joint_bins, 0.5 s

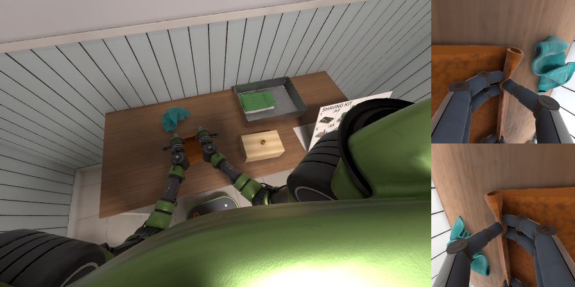R joints -26 -7 88 -78 -27 -97, 562 -78 29, 60 0 -80, -80 0 -60, 0, tips 0 -8 142, 12 7 144, -12 8 144. L joints -28 -7 88 -79 -28 -95, 561 68 29, 60 0 -80, 80 0 60, 0, tips 0 7 142, 12 -8 144, -12 -9 144. Torso joints 741. Base. Camera 91 -19 875, 41 -13 -90, -31 -95 0

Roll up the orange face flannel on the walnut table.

125 125 122 88 125 168 0 128 128 128 128 128 128 128 128 128 125 126 123 95 124 161 0 128 128 128 128 128 128 128 128 128 128 128 128 128
